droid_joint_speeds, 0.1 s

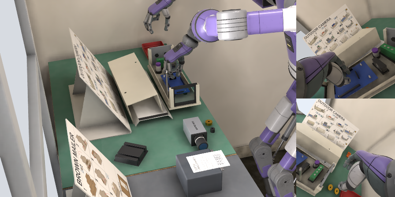R joints 108 82 -85 121 65 -63 45, 474 -328 146, 1 0 -100, 100 -1 1, 49, tips 15 15 125, 24 79 126, 7 79 125, -10 40 66. L joints 119 7 -113 103 53 -74 107, 481 -78 57, 0 0 -100, -100 1 0, 7, tips 15 -34 125, 24 -56 126, 6 -56 126, -10 -40 66. Torso joints 462. Base. Camera 908 1471 959, -17 -83 -53, -97 24 -6

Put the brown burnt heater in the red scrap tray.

[0.00, 0.00, 0.00, 0.00, 0.00, 0.00, 0.00, 0.49, 0.000, 0.000, 0.000, 0.000, 0.000, 0.000, 0.000, 0.000, 0.000, 0.000, 0.000, 0.000, 0.00, 0.00, 0.00, 0.00, 0.00, 0.00, 0.00, 1.00, 0.000, 0.015, -0.005, 0.001, -0.039, -0.004, 0.000, -0.036, -0.004, 0.000, 0.000, 0.000, 0.000, 0.000, 0.000, 0.00]
